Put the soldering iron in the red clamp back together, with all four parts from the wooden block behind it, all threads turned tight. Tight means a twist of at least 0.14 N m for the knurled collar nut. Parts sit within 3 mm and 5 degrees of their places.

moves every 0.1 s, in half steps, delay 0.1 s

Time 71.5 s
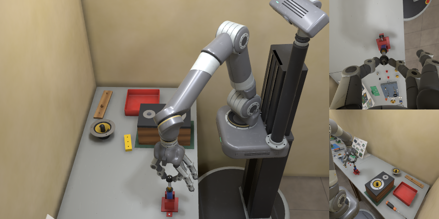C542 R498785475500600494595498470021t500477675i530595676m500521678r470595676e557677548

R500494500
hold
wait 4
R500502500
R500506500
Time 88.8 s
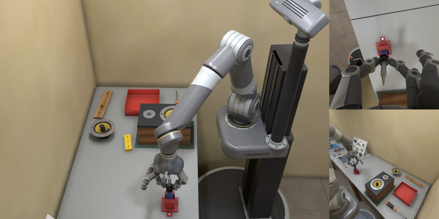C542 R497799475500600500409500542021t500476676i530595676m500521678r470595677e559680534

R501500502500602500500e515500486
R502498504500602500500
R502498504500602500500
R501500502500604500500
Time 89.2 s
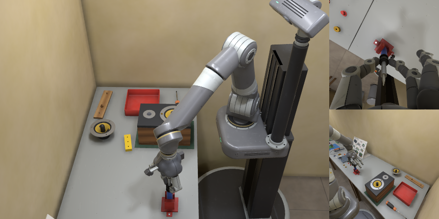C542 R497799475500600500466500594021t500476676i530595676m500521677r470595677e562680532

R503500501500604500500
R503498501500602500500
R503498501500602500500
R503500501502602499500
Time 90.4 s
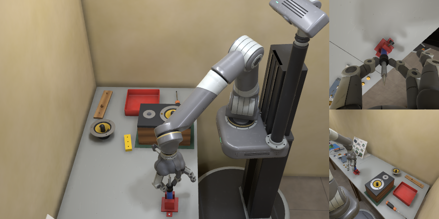C542 R498799475500600500582500558022t500476676i530595676m500521678r470595677e566681527

R503500501500482500500t500499500m500501500
R502500499500466500500t500498500m500502500
R500500500500436500500t500497499m500504499
R498500501500410500500
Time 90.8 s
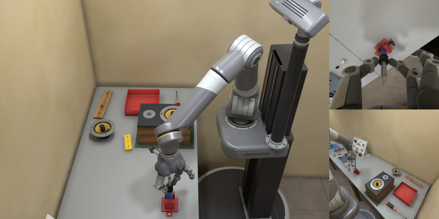C542 R498799475500600500562500579027t500473676i530595676m500523678r470595677e565681528

R499498503500398500500t500498500i500502499r500502499
R500498500500398500500i500513494m500502500r500514493
R500500500500398500500t500499500i500517491r500517491
R498500501500398500500i500519488m500501501r500520487
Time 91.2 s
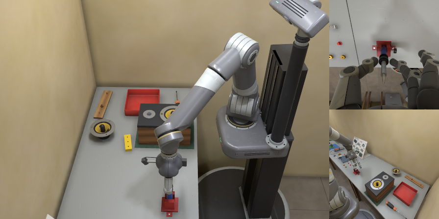C542 R498799475500600500488500599031t500471676i530606671m500526677r470606671e562680532

R498500501500398500500i500516489m500501501r500516488
R500500500500398500500i500512491r500511491
R500500500499398498500i500508494r500507494e494500505
R500500500499398498500
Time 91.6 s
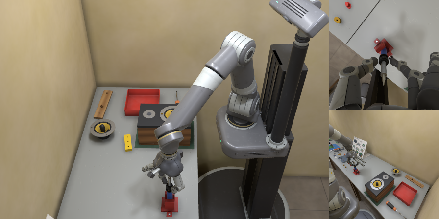C542 R497799475500600500421500562033t500471676i530622659m500527678r470622659e560680534

R499500498500398500500i500502498r500503498
R500498500500398500500
R500498500500398500500
R500500500500398500500
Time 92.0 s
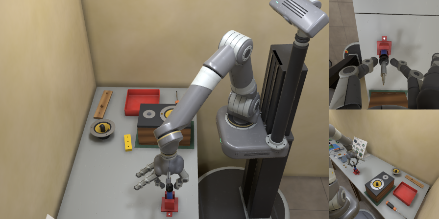C542 R497799475500600500401500487033t500471676i530624657m500527678r470625657e558680536

R500500500500398500500
R500500500500398500500
R500500500499398498500
R500500500499398498500
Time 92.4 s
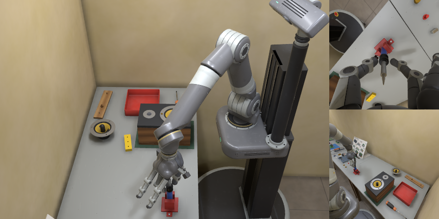C542 R497799475500600500439500421033t500471676i530624657m500527678r470625657e555680538

R500500500500398500500
R503500501500398500500
R503500501500400500500
R500500500500400500500
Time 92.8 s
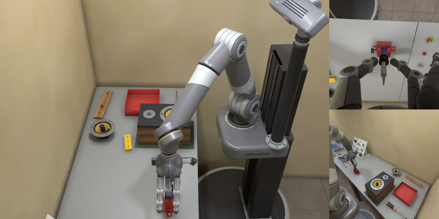C542 R498799475500600500513500401033t500471676i530624657m500527678r470625657e553680540

R500500500500398500500
R500500500500400500500t500504500m500496500e495500504
R501500502500414500500t500505500m500495500
R500500500500434500500t500505500m500495500
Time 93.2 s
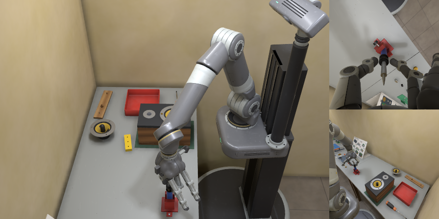C542 R498799475500600500576500435028t500473676i530624657m500524678r470625657e552680541

R498500501500456500500t500499500m500495500
R500500500500476500500t500499500m500495500
Rt500503499m500496499
R500500500500508500500t500508498i500495504m500490496r500497503
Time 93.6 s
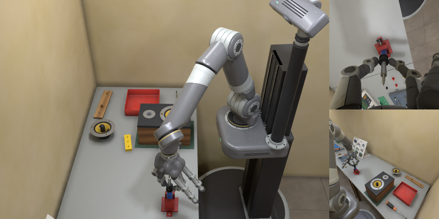C542 R498799475500600500589500454024t500473676i530624657m500521679r470625657e551680542

R498500501500530500500t500512496i500493506m500484493r500493506
R500498500500550500500t500512496i500492506m500483493r500492506
R500498500500574500500t500512496i500492506m500483493r500492506
R500498500500594500500i500492506r500492506
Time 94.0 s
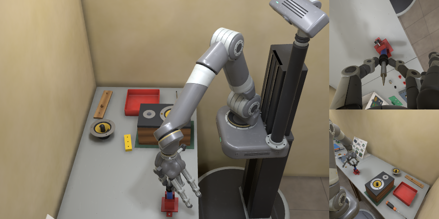C542 R498799475500600500566500425021t500475676i530616664m500520678r470616664e552680541

R500498500500602500500i500492505r500492505
R498498501500602500500i500492505r500492505
R498498501500602500500i500492505r500492505
R498498501500602500500i500492505r500492505
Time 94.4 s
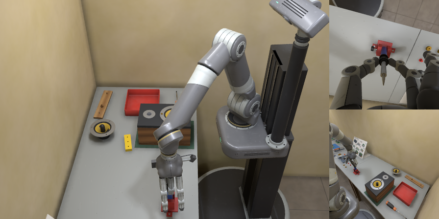C542 R497799475500600500493500400021t500476676i530606670m500520678r470607670e554680539

R500498500500602500500i500492504r500492505
R501498502500602500500i500492504r500493504
R499498503500602500500
R499500503500604500500
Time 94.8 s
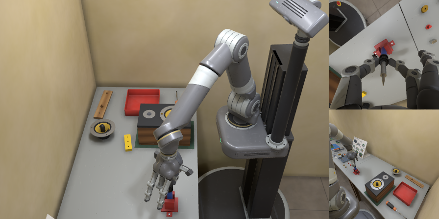C542 R497799475500600500424500434021t500476676i530597675m500520678r470598675e556680538

R501500502500604500500e515500486
R501498502500602500500
R501498502502602499500
R501498502500602500500
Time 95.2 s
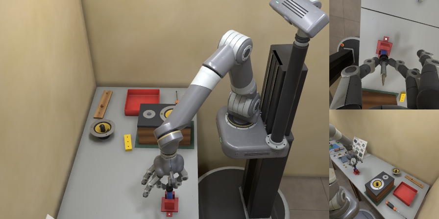C542 R497799475500600500400500508021t500476676i530596676m500520678r470598676e558680535

R501498502500602500500
R501498502500602500500
R501500502500602500500
R501498502500604500500
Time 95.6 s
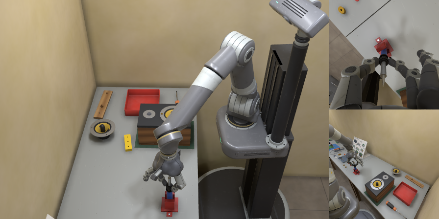C542 R497799475500600500435500576021t500476676i530596676m500520678r470598676e560680533

R501498502500604500500
R501498502500602500500
R501498502500602500500
R500500500500602500500
